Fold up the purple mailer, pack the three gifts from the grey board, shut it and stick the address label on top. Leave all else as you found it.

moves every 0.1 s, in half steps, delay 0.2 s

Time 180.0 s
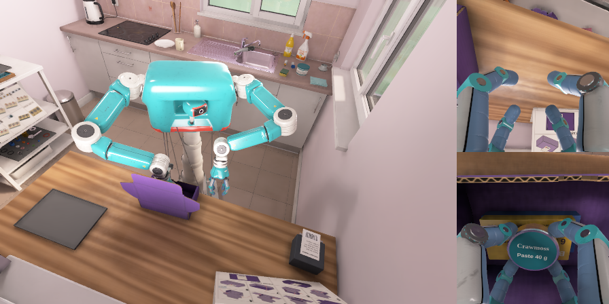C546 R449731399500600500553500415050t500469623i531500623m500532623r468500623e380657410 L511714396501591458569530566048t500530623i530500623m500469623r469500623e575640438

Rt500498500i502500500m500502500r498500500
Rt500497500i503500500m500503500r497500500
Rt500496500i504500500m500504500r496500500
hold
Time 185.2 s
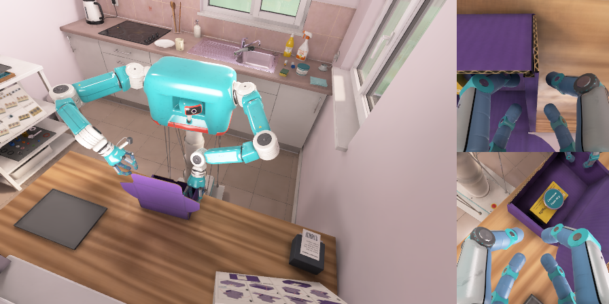C546 R416693404560580503472524407030t500478622i521500622m500521622r480500622e339649460 L483730392490591459583530546041t500527624i527500623m500473623r473500623e554651411

R489466466516536456500m500502501 Lt500494500i495500500m500505500r506500500
R489468466513536456500 Lt500494500i495500500m500505500r506500500
R491468464513536456500 Lt500494500i495500500m500505500r506500500
R493468467515534455500 Lt500494500i495500500m500506500r506500500
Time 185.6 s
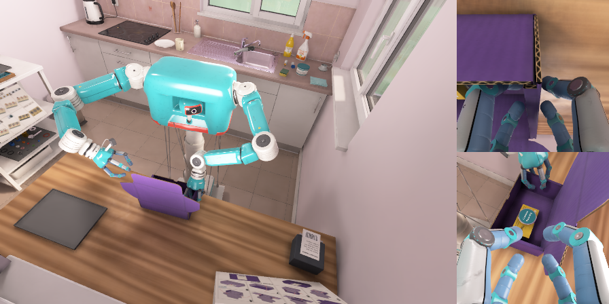C546 R414686397580560494461544419036t500475623i525500623m500524623r476500623e337654464 L483731392490591459583530546029t500520624i522500623m500478623r479500623e554652411

R491470467513534454500e495536521 Lt500494500i495500500m500506500r506500500
R488474470512530458500 Lt500494500i495500500m500506500r506500500
R490482484507518473500 Lt500499499i494500499m500506499r506500499
L501498501t500494496i492500496m500508496r508500496
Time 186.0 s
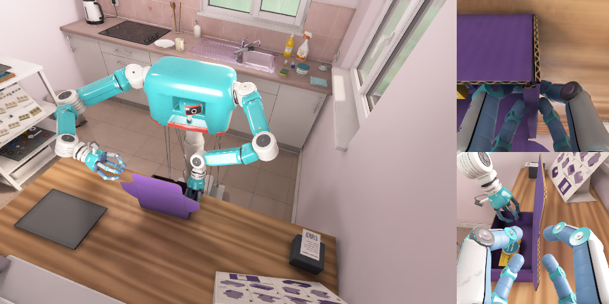C546 R412680388592531476461566436036t500475623i525500623m500525623r476500623e336662468 L483731392490591459583530546017t500514624i517500624m500484624r485500624e554652411

L501506501t500484490i480500488m500520487r520500487
L501514501t500477485i471500479m500530478r530500477
L500512503
Lt500478485i470500478m500531477r530500476
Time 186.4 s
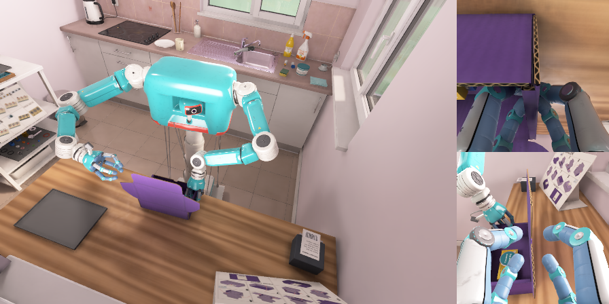C546 R411678387593524472463571440036t500475623i525500623m500525623r476500623e335665470 L483731392490591459583530546011t500511622i513500622m500487622r489500623e554652411

hold
hold
R523498492501502499500 L501514501
R547498482 L501516501e493502498
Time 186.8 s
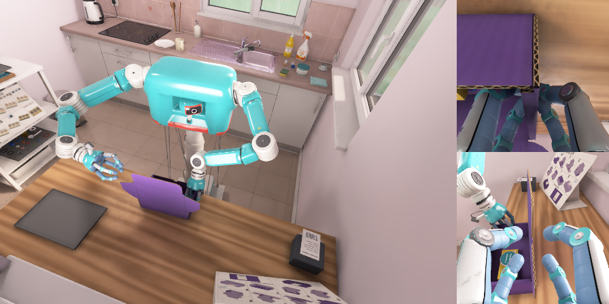C546 R411678387593524472463570439036t500475623i525500623m500525623r476500623e335665470 L483731392490590458583530546010t500510622i513500622m500487622r489500622e554653411

R555498480503500500500 Le493502498
R553498480503500500500t500502500i498500500m500497500r502500500
R553498482t500506498i493500497m500492497r508500497
R550498488t500503500i498500500m500497500r503500500
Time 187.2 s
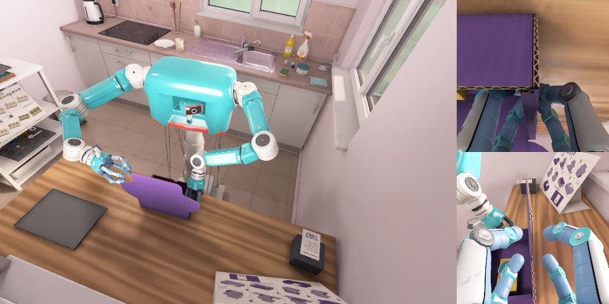C546 R420678384593524472463572441036t500475623i525500623m500525623r476500623e339665465 L483731392490590458583531546010t500510622i513500622m500487622r489500622e553652411

R530498493t500504501i497500501m500496501r503500501
R510500496t500503501m500498501r502500501
Rt500504500i497500500m500496500r504500500
R499498499t500505500i495500500m500495500r505500500
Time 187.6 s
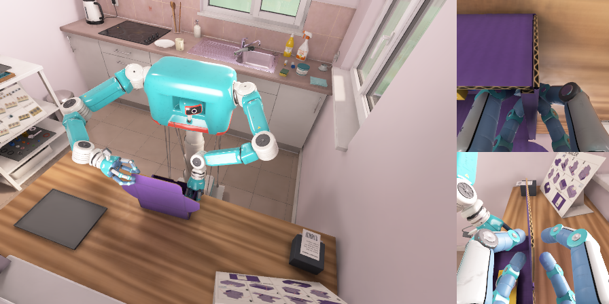C546 R429678382593524472463572441026t500480623i521500623m500520623r480500623e343666460 L483731392490590458583531546010t500510622i513500622m500487622r489500622e553652411

Rt500505500i495500500m500495500r504500500
Rt500505500i496500500m500495500r504500500
Rt500505500i495500500m500495500r505500500
Rt500505500i495500500m500495500r505500500
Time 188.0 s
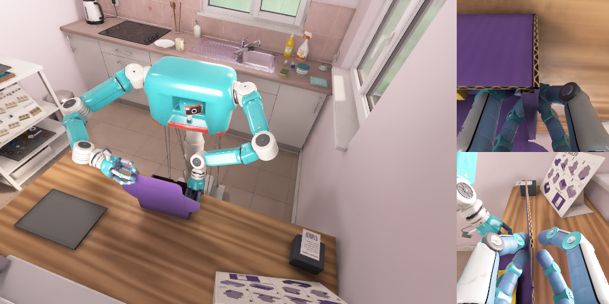C546 R429678382593524472463572441015t500486623i516500623m500515623r485500623e343666460 L483731392490590458583531546010t500510622i513500622m500487622r489500622e553652411

Rt500505500i495500500m500495500r505500500
Rt500501500i495500500m500494500r505500500
Ri495500500m500499499r505500500
Rt500504498i497500498m500495497r503500498
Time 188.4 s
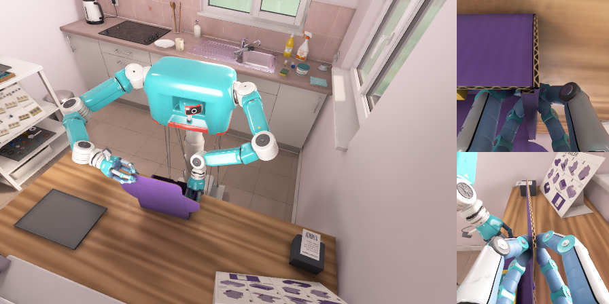C546 R429678382593524472463572441007t500491624i511500623m500510624r490500623e343666460 L483731392490590458583531546010t500510622i513500622m500487622r489500622e553652411

Rt500513493i485500491m500483490r515500490
Rt500521486i474500480m500472479r526500479
Rt500524482i469500474m500467472r531500473
Rt500523483m500468473
Ri471500476
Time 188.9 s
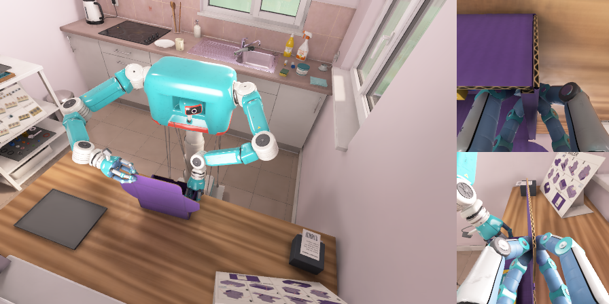C546 R429678382593524472463572441001t500493623i508500622m500508623r492500622e343666460 L483731392490590458583531546010t500510622i513500622m500487622r489500622e553652411

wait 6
R497498500497500500500
R500500506479496507500
R500502511457492513500
R503504514446490516500e493512515
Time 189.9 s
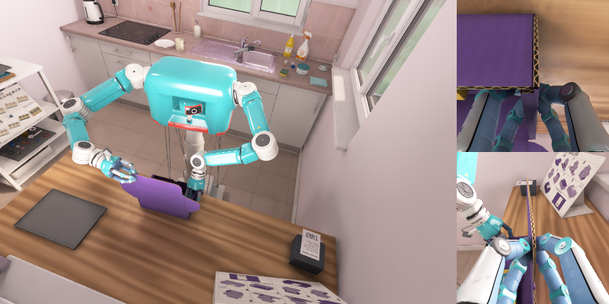C546 R429678382593524472463571440001t500493622i508500622m500507623r492500622e343666460 L483731392490590458583531546010t500510622i513500622m500487622r489500622e553652411

R503506514445488518500
R503508517446488519500
R503510517446488519500t500522484m499470475
R503512517445488520500
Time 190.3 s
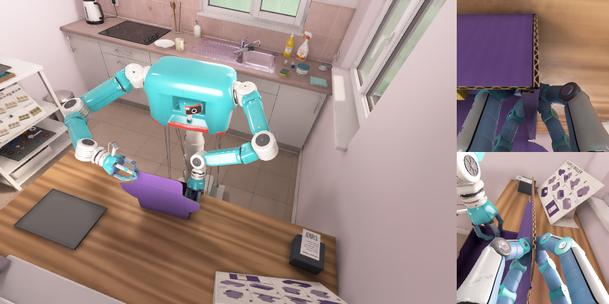C546 R430678385592524470462541417000t500493622i508500622m500507622r492500622e342669462 L483731392490590458583531546010t500510622i513500622m500487622r489500622e553652411

R504514518445488520500
R503516517445488520500
R504518516446488522500
R504520516444488523500 L503516503
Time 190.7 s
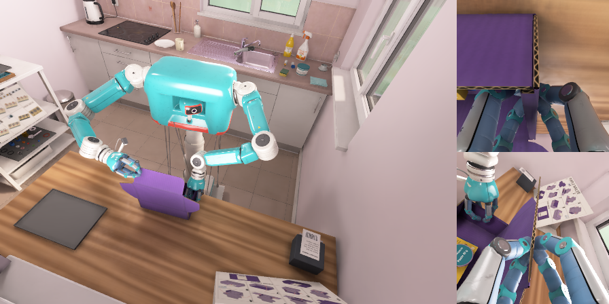C546 R431681389591524467466499406000t500493623i508500622m500507622r492500623e341674467 L483731392490590458583531546010t500510622i513500622m500487622r489500622e553652411

R504520516444488523500e498518516
R503520511446488525500
R503522509447488526500m499471476r532499472
R503522506449488525500
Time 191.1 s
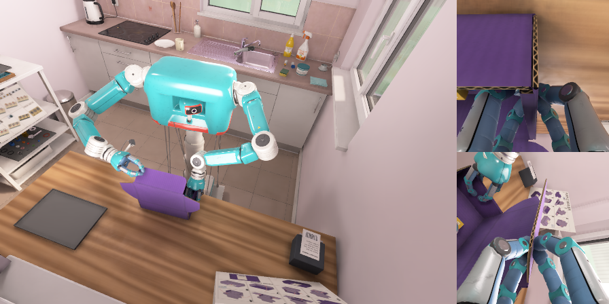C546 R431684393590523463476456413001t500492623i508500622m500507622r491500623e341679471 L483731392490590458583531546010t500510622i513500622m500487622r489500622e553652411

R501522504449488525500
R503522503447488526500t499524482i471499475m499471476r533499471
R501522499447488529500i471499475m499471477r533499471
R500522494447490529500i471499476m499471477r533499471
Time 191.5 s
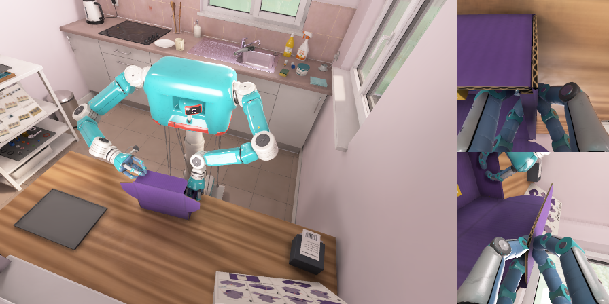C546 R432689394589523460491423437002t500492624i508500622m500507622r491500623e343685474 L483731392490590458583531546010t500510622i513500622m500487622r489500622e553652411

R499522490450490529500i471499476m498471477r533499471e508510503
R497522486451490530500t499525481i471499475m498471477r533499470e509506497
R497522483450488532500t499525481i470499475m498471477r533499470e511510495
R496522482450488532500t499525481i471499475m498471477r534499470e513510493
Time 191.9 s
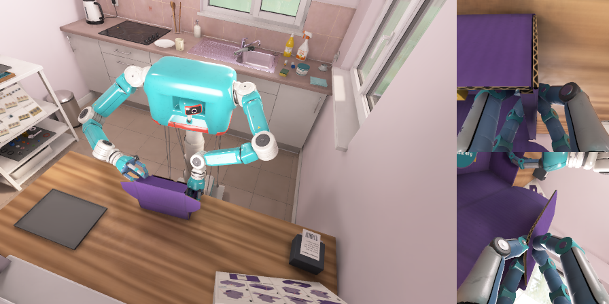C546 R432694394587522456510404473003t500491624i508500622m500507622r491500623e345690477 L483731392490590458583531547010t500510622i513500622m500487622r489500622e553652411

R495520480454488530500t499525481i471498476m498471478r534499470
R497512486471492522500t499526481i471498476m498471478r534498470
Rt499526481i471498476m498471478r534498470
Rt499526481i471498476m498471478r534498469
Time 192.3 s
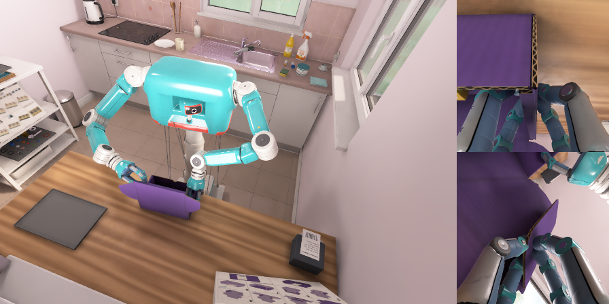C546 R431698390586521454529405511004t500491624i508500622m500508622r491500624e349694477 L483731392490590458583531547010t500510622i513500622m500487622r489500622e553652411

Rt499526481i471498476m498471479r534498469
R500504497506500509500t499526481i471498476m498471479r534498469
R500498497524504499500t499526481i471498476m498471479r534498469
R500490497544508488500t499526480i471498476m497471478r534498468
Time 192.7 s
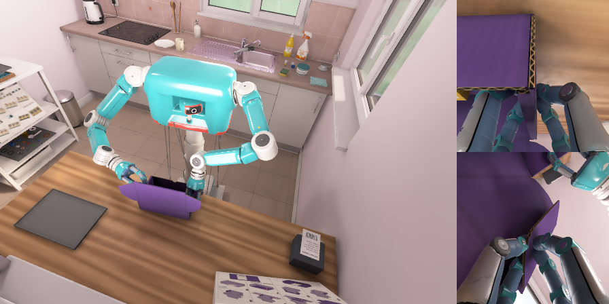C546 R431698390586520454530406515004t500491624i509500622m500508622r491500624e350695477 L482731392490590458582531547010t500510622i513500622m500487622r489500622e553652411

R500486500554512481500t499526480i471498476m497471478r534498468
R501484501557514478500t499526480i471498476m497471478r534498468
R501484501558516477500t499526480i471497477m497471478r534498468
R500484500558516477500t499525480i471497477m497471478r534498468e480468488
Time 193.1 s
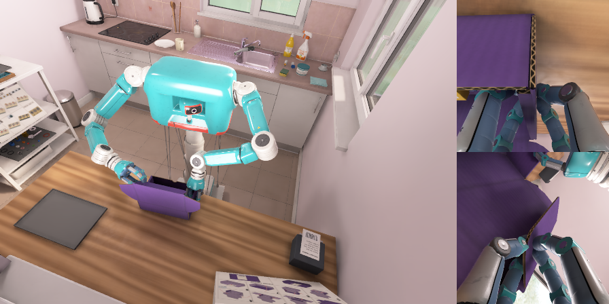C546 R431696390587522456517403483003t500491624i508500622m500508623r491500624e348691475 L483731392490590458583531547010t500510622i513500622m500487622r489500622e553652411

R499484493558516477500t499525481i472497478m497471478r534498468e482466484
R499484487558516477500t499525481i472497478m497471478r534498468e488468481
R496484484558514477500t499525481i472497478m497471477r534498468
R496484482561514477500t499525481i472497479m497471477r534498467
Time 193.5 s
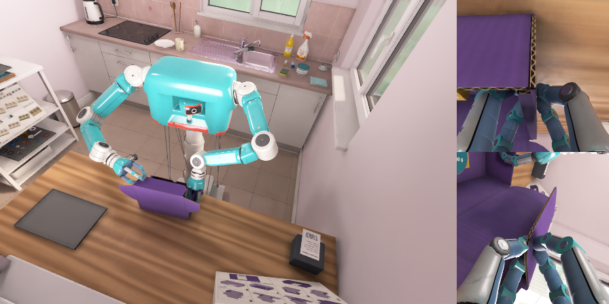C546 R431692390588523458498414449003t500492623i508500622m500508623r491500623e345687473 L483731391490590458583531547010t500510622i513500622m500487622r489500622e553652411

R495484477560514478500t499525481i472497479m497471477r534498467
R493486473560514478500t499524481i473497479m497471477r534498467
R491488467561516477500t499524482i473497479m497471477r534498468
R491490467558514480500t499519487i478498485m498477484r528498477
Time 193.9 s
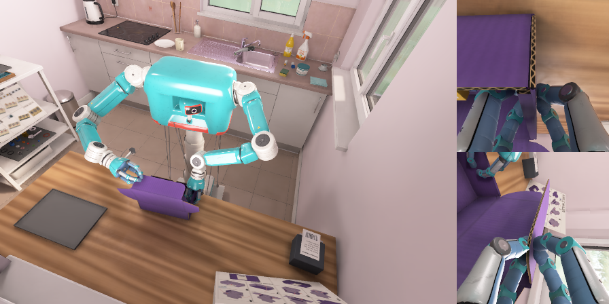C546 R430688386589523461479444420002t500492623i508500622m500508623r492500623e345682469 L483731391490590458583531547010t500510622i513500622m500487622r489500622e553652411

R493492484537508489500t500506497i492499496m499491496r510499494
R497496500t500499500i501500500m500501500r499500500
R500498511503502503500t500497500i502500500m500502500r497500500
R501496516499500504500t500497500i503500500m500503500r496500500e487488507
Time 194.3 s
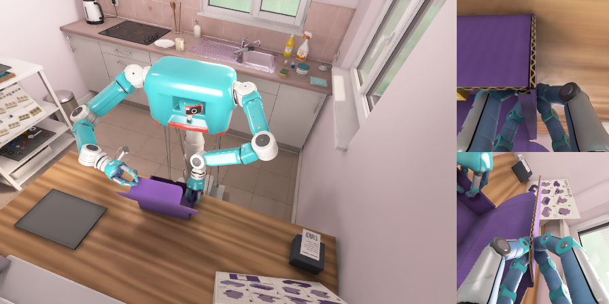C546 R429685381590523463467479408003t500493623i508500622m500508623r492500623e346679464 L483731391490590458583531547010t500510622i513500622m500487622r489500622e553652411

R504496516496498504500t500496500i504500500m500504500r496500500e489490508
R501496516493498504500t500488499i512500500m500513499r488500500e490496510
R494498517491498503500i510500501m500511499r488500500e488500514
R481498518491496503500t500493500m500508500
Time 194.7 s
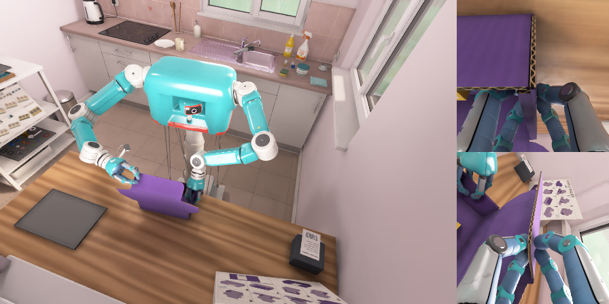C546 R429685384590525463468477408010t500488623i511500622m500512624r488500623e344677466 L483731391490590458583531547010t500510622i513500622m500487622r489500622e553652411

R460496516m500503500r497500500
R445496515t500502500i500500501m500499500r502500500
R439498515t500505498i493500497m500492497r508500497
R442498515t500502500i499500500m500498500r502500500
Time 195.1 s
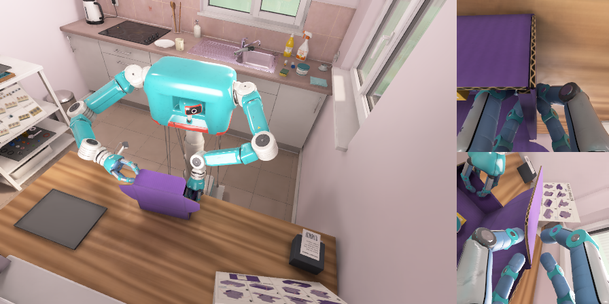C546 R425684388590524463470471409031t500478623i521500623m500522623r477500623e341677470 L483731391490590458583531547010t500510622i513500622m500487622r489500622e553652411

R463498508t500506498i492500497m500492497r508500497
Rt500499501i502500501m500502501r498500501
hold
Ri504500502m500504502r496500502
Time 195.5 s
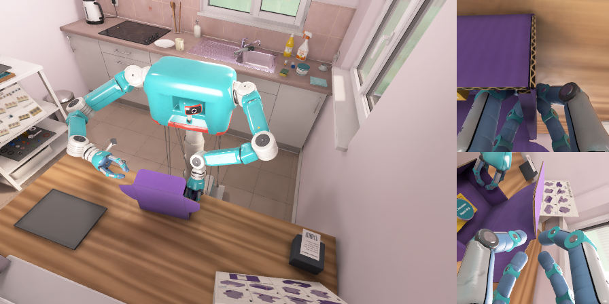C546 R413684391590524463471471409022t500482622i517500622m500517622r483500622e337677477 L483731391490590458583531547010t500510622i513500622m500487622r489500622e553652411

hold
hold
R501500499
hold
hold
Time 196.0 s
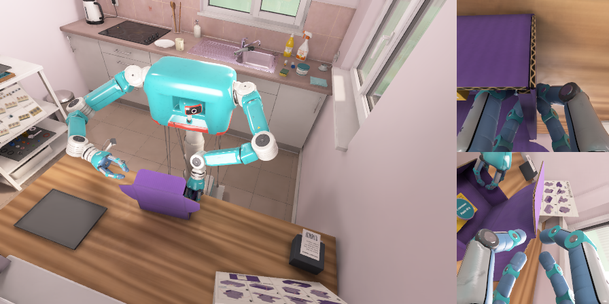C546 R413684391590524463471471409026t500480623i519500623m500519623r480500623e337677477 L483731391490590458583531547010t500510622i513500622m500487622r489500622e553652411

hold
R470512498493488515500t500505500i495500500m500495500r504500500 L503518503
R442524498484476532500
R439530489482472537500t500505500i495500500m500495500r505500500 L503520503
R451536478485472537500t500505500i495500500m500495500r505500500
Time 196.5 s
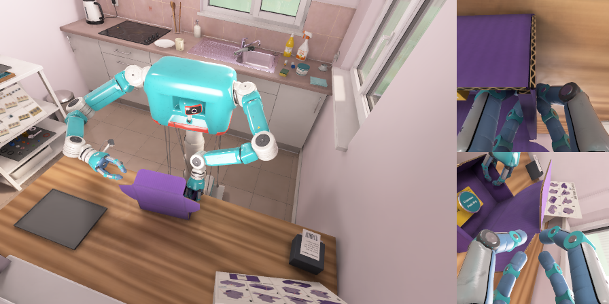C546 R409687391590530468479465409021t500483623i518500623m500517623r482500623e337677476 L483731391490590458583531547010t500510622i513500622m500487622r489500622e553652411

R464542463485472537500t500505500i495500500m500495500r505500500
R478542452485474534500t500505500i494500500m500495500r505500500
R494544450487478529500t500505500i494500500m500494500r505500500
R509542455487482527500t500505500i494500500m500494500r505500500
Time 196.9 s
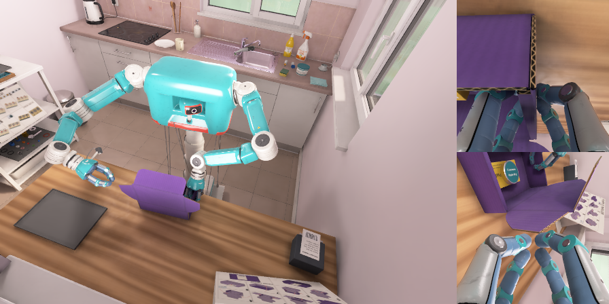C546 R399696385584551481510452413009t500489623i512500624m500512623r487500623e340672468 L483731391490590458583531547010t500510622i513500622m500487622r488500622e553652411

R532538464490486521500t500505500i494500500m500494500r505500500
R550534471494488517500t500505500i494500499m500494499r506500500e540494461
R563526481497494511500t500502499i495500498m500496498r504500499
R564516494497498506500t500506497i489500495m500490495r509500496
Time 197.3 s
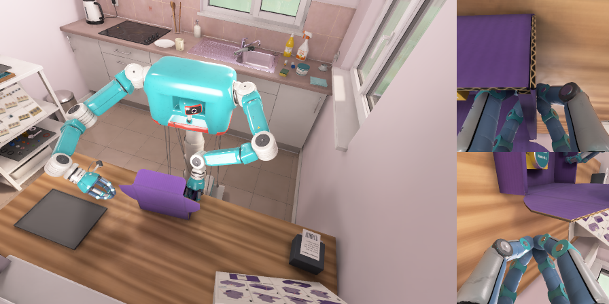C546 R403706376576564487530449420001t500493624i508500625m500508625r491500624e349670456 L483731391490590458583531547010t500510622i513500622m500487622r488500622e553652411

R534508515t500507496r509500495
R501500533t500507497
R487496541
R492496541
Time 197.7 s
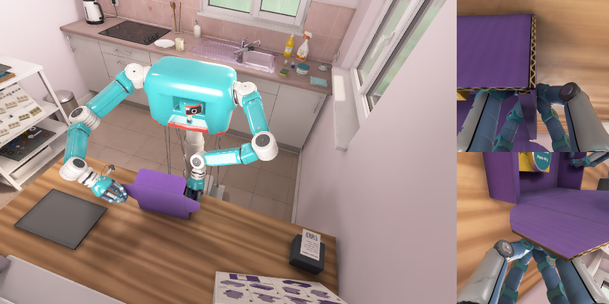C546 R413709377573567488534449421000t500494624i507500625m500506625r492500624e354671452 L483731391490590458583531547010t500510622i513500622m500487622r488500622e553652411

R502498542500500497500t500506497
R508500543499502496500i491500495
R514500540496504496500r507500496
R522500537494506494500t500505497e477510536
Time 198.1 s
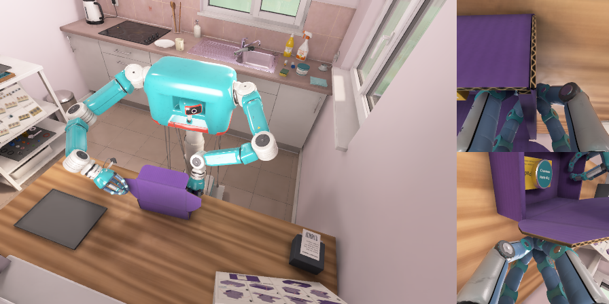C546 R412709387574566487533448421000t500494624i507500625m500507625r492500624e346673460 L482731392490590458583531547010t500510622i513500622m500487622r489500622e553652411

R529502536490508490500e478512538
R532502530489510489500m500492495
R521500519493508493500i492500495
hold
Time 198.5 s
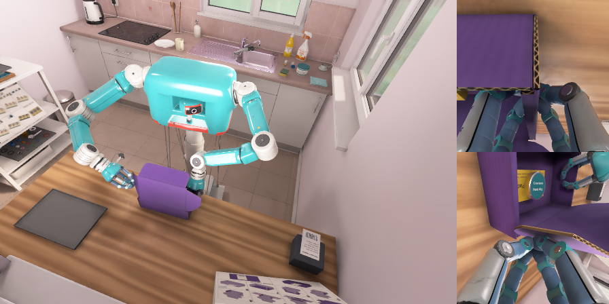C546 R416709395576561479525442423000t500494624i507500625m500507625r492500624e341675468 L482731392489590458583531546010t500510622i513500622m500487622r489500622e553652411

Rt500505497m500492496
Ri493500496
R504500499499502499500
R521502505489514494500t500504497
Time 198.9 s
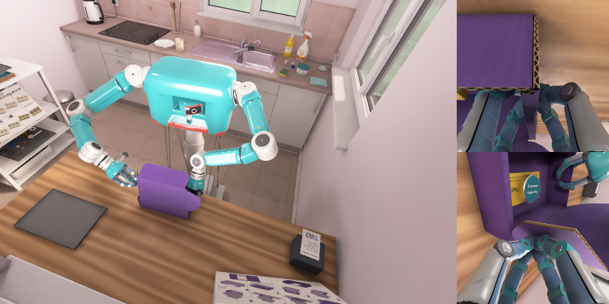C546 R418709396577559476522439424000t500494624i507500624m500507624r492500624e340676471 L482731392489590458583531546010t500510622i513500622m500487622r489500622e553652411

R538504508480526488500m500493496
R542502503478532488500
R541500496476534490500e510538524
R543498492476534490500i494500496e533576532
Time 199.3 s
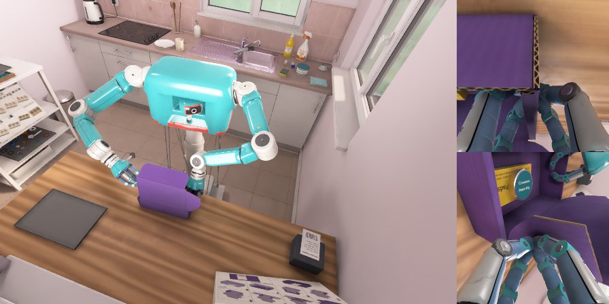C546 R423709397576551460508431428000t500493623i506500624m500507624r492500624e339679475 L482731392489590458583531546010t500510622i513500622m500487622r489500622e553652411

R541496488479534490500e562606541
R536496479479538490500t500504497
R533496471479540493500r506500496
R527498465480538494500i493500497m500494497
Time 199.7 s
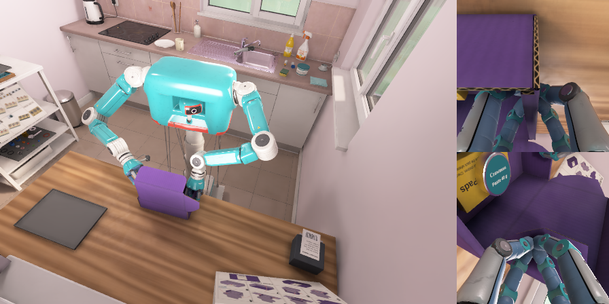C546 R431709395566537434486421441000t500493623i507500624m500506624r492500624e346694482 L482731392489590458583531546010t500510622i513500622m500487622r489500622e553652411

R522500459485534496500r506500497
R518504455487530496500
R513504454490524496500
R508504468494514500500i494500496m500494496
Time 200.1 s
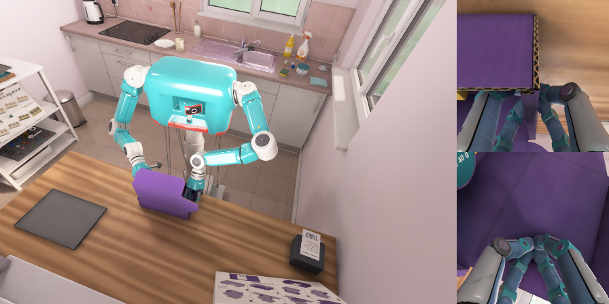C546 R436708387547524415468415458000t500493623i507500624m500506624r492500623e369714489 L482731392489590458583531546010t500510622i513500622m500487622r489500622e553652411

R503502486499506501500
R500500494500502500500
R501500496t500503498i494500497m500494497r505500497
hold
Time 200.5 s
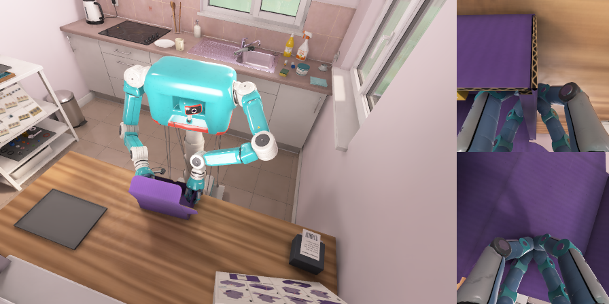C546 R437709382539521410464414464000t500493623i508500623m500507623r493500623e381718489 L482731392489590458583531546010t500510622i513500622m500487622r489500622e553652411

hold
R488494525506486503500t500502498i496500497m500496497r503500498
R474488553513472507500t500493500i505500500m500506500r494500500
R455490557518470516500t500481501i519500501m500519501r483500501
R447494549521474524500t500479500i524500500m500524500r478500500 L506518503t500483489i476500484m500525483r525500483
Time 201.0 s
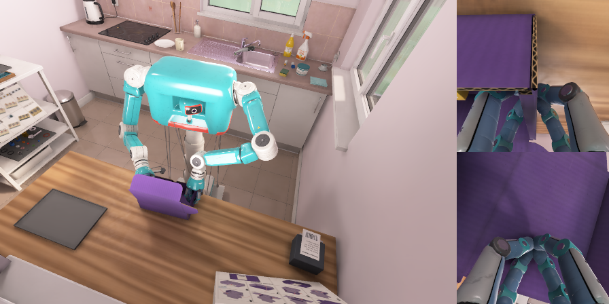C546 R436708384542522412466414462000t500493622i508500623m500507623r492500623e377717490 L482731392489590458583532546010t500510622i513500622m500487622r489500622e553652411

R439496532519480534500t500484500i519500500m500522500r483500501 L506512503t500494497i491500496m500509496r509500496
R437498519521484541500m500512500 L506504503t500501500i501500500m500499500r499500500
R447500515520488547500t500498500i503500500m500503500 Lt500502500i502500500m500498500r498500500
R467502518519492548500r499500500 L504504501t500503500i503500500m500497500r497500500
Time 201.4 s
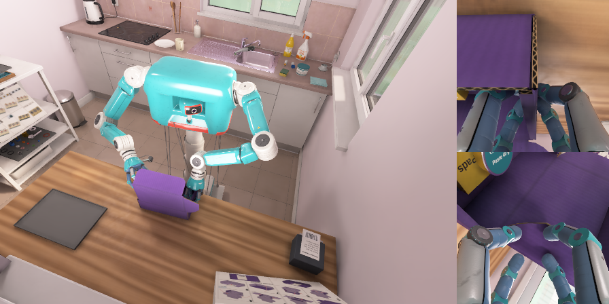C546 R423708395551545427493417444045t500471622i529500623m500529623r473500623e347698486 L482731392490590458583531546012t500511622i514500622m500486623r488500623e553652411

R498508524520494550500i499500500m500498500e497454439 Lt500504500i504500500m500497500r496500500
R522514529523494553500 Lt500514500i513500500m500488500r486500500
R533516532523496553500t500501501i499500500 L501498501i514500500m500487500r488500500
R533514534522496551500i499500500m500499500r501500500 L501492504m500492500
